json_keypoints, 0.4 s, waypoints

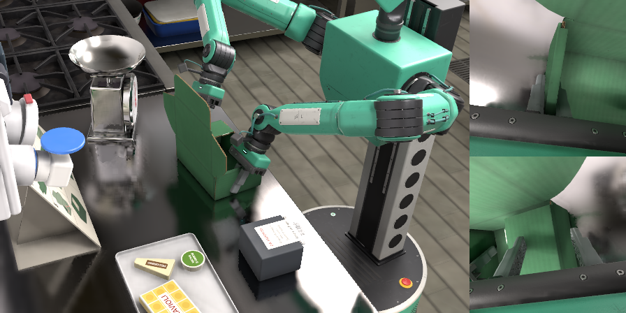R 608 -121 97, 51 29 -81, -1 -94 -35, 63. L 607 83 26, 48 0 -88, 0 -100 0, 9. Base. Camera 1344 1169 1115, -45 -66 -60, -85 53 5
{"right": {"points": [547.3, -156.3, 194.1, 608.3, -81.9, 111.1, 607.8, -159.9, 82.4]}, "left": {"points": [549.7, 82.5, 131.9, 606.8, 68.2, 26.3, 606.8, 97.0, 26.3]}, "base": [0.0, 0.0, 0.000]}

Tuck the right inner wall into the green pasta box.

{"right": {"points": [547.9, -121.4, 168.5, 608.4, -73.5, 70.8, 608.0, -138.9, 60.9]}, "left": {"points": [548.7, 82.6, 127.6, 608.1, 72.7, 23.3, 608.1, 92.7, 23.3]}, "base": [-0.1, 0.1, 0.000]}
